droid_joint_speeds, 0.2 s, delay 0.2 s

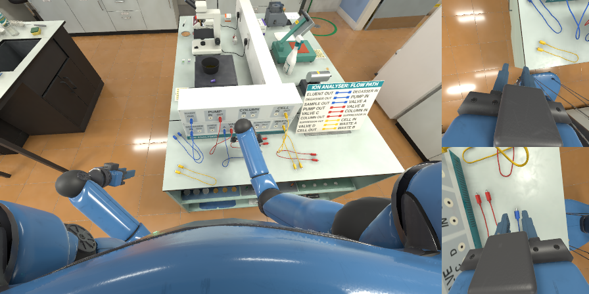R joints -11 14 87 -28 -105 95, 512 -236 907, 0 -47 -88, -100 2 0, 28. L joints 43 -9 135 27 -109 -47, 377 359 1027, 47 -14 -87, -29 -96 0, 30. Torso joints 761. Base. Camera 97 -5 1670, 50 -4 -87, -8 -100 0

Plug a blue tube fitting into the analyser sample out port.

[0.00, 0.05, -0.49, 0.02, 0.38, 0.24, 0.70, 0.01, -0.01, 0.01, 0.00, 0.00, 0.00, 0.69, 0.000, 0.000, 0.000, 0.00]
